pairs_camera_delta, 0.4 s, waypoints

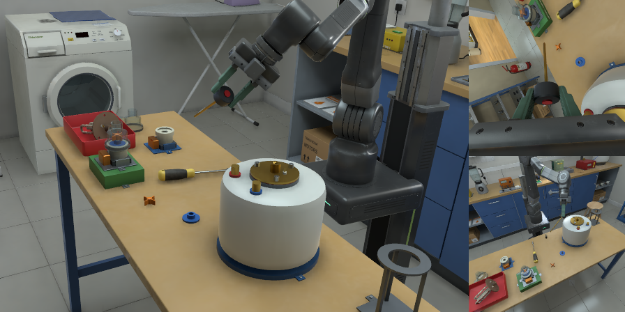R -21 -137 1187, -68 66 32, 74 61 30, 40. Camera 698, 5 -91 -42

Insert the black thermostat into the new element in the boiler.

position x=+72 y=-16 z=-89 rotation rx=-32.1 ry=+18.2 rz=-8.7 grip=-10
